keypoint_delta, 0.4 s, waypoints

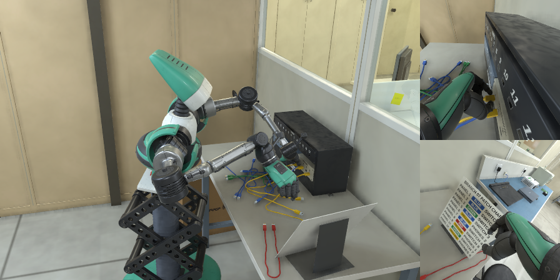R 270 728 1159, 14 98 15, 69 1 -72, 14, tips 15 26 124, 15 68 126, 6 44 74, -10 40 66, -21 39 59. L 445 914 1750, 61 77 21, 39 -6 -92, 4, tips 8 -37 121, 15 -66 125, 7 -45 63, -10 -43 56, -22 -42 50. Base. Camera 1776, 0 41 91, 100 0 0

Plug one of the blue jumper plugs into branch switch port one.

R501500500496501503502501496t500500500i500500500m500500499r500500500l500500500 L492489496503500493498501505t498506502i500500500r500500500l500500500
